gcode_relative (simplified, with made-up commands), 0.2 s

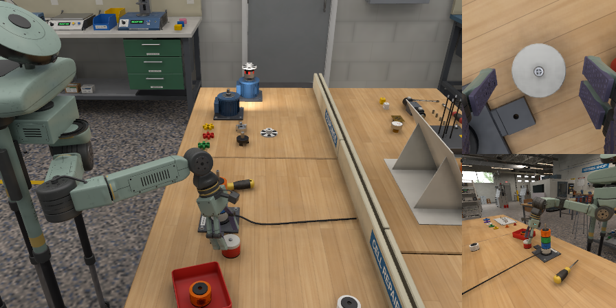R 753 -223 60, 32 -14 -94, -39 -92 0, 85. Base. Camera 838 -1132 848, -7 87 -49, 100 7 -2

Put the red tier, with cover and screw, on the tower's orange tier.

G91 G1 X7.0 Y-3.2 Z-21.7 A0.0 B0.0 C0.0 S75.8
